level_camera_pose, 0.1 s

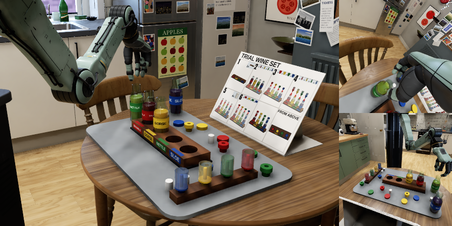R -129 372 1423, 0 100 -1, 40 1 92, 49, tips 19 22 148, 31 90 150, 8 90 150, -13 48 80. Base. Camera 576, 0 35 94, 100 0 0
R468593606500600499540501592049t500500500i500500500m500500500r500500500 B500500500

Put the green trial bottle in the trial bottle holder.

R468594606500600500540500592049t500499500i500499500m500501499
